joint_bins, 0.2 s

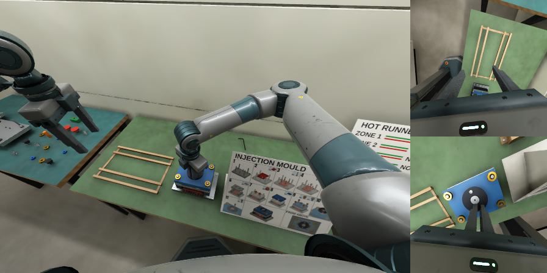R joints 85 14 -101 122 -101 83 161, 414 17 989, 0 0 -100, -77 -63 0, 8. L joints 134 62 -125 122 -71 84 -35, 477 358 1199, 0 0 -100, 100 4 0, 84. Torso joints 824. Base. Camera 135 -6 1548, 67 -7 -74, -10 -100 0

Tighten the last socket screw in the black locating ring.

128 128 128 128 128 128 128 0 128 128 128 128 128 128 128 167 128 128 128 128
